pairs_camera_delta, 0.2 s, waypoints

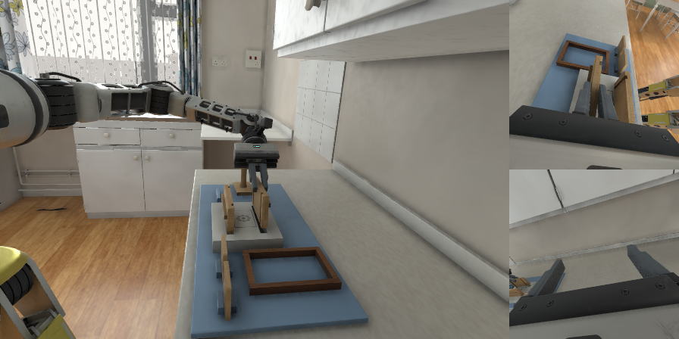R -146 12 -82, 96 3 29, 26 33 -91, 110. L 12 39 686, 10 78 -62, -99 0 -16, 13. Base. Camera 370, 5 -95 -31

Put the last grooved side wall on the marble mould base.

R: position x=+0 y=+0 z=+0 | L: position x=+0 y=+2 z=+1 grip=-13 | base forward=+0 left=+0 turn_left=+0.0
